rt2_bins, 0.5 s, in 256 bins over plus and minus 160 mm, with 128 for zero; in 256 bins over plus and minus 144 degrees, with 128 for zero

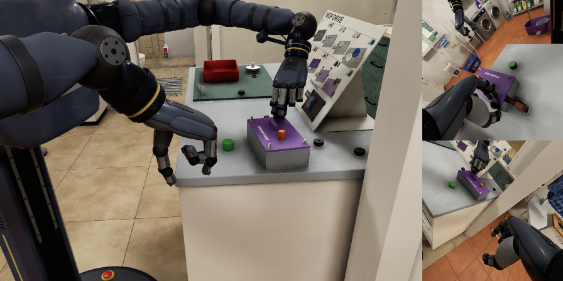R 453 -107 1006, 0 0 -100, 69 72 0, 27, tips 15 17 124, 15 75 125, 6 43 74, -10 41 66, -21 39 59. L 523 314 952, 0 0 -100, 8 100 0, 32, tips 15 -23 124, 24 -70 125, 6 -70 125, -10 -40 66, -21 -39 59. Base. Camera 655 -511 1286, -33 83 -45, 93 35 -4

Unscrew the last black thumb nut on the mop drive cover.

0 128 128 128 128 128 128 184 128 128 128 128 128 128 128 128 128 128 128 128 128 128 128 128 128 128 128 128 128 195 128 124 128 128 132 128 128 132 128 128 128 128 128 128 128 128 128 128
